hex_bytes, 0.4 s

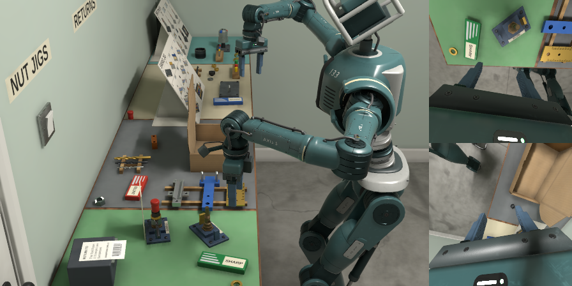R 118 712 1899, -3 100 -6, -86 -6 -50, 63. L 43 821 1260, 0 100 0, 23 0 97, 75. Base. Camera 985, -1 47 88, 100 2 0

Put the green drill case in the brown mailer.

5A774C9017AE815B836DA8C33E39E68027F8869517800800800
